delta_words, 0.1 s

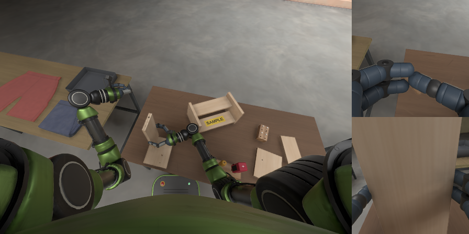R -134 723 291, -96 9 25, 25 1 97, 93, tips 0 -54 145, 12 56 147, -12 56 147. L -279 526 489, 17 52 84, 98 0 -20, 0, tips 0 6 129, 12 -5 129, -12 -8 131. Base. Head 0 60. Camera 909, 0 87 50, 100 0 0

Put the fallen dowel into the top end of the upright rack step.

R left 1 down 1 tipaway 0 close 15t500540494i500466498m500466498 L right 0t500498499i500501500m500505496 B500500500 E499500
